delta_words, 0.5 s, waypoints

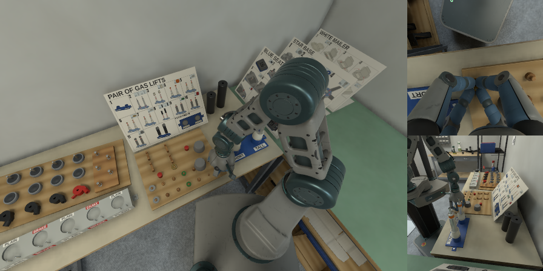R 74 758 317, 0 100 0, -90 0 44, 9, tips 0 -12 156, 14 0 156, 0 16 156, -14 0 156. Base. Head 1 57. Camera 787, 0 84 55, 100 0 0

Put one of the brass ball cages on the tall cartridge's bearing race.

R right 13 up 107 away 12 ccw 1 close 9t500504498i492500496m500491496r509500496 B500500500 E500500
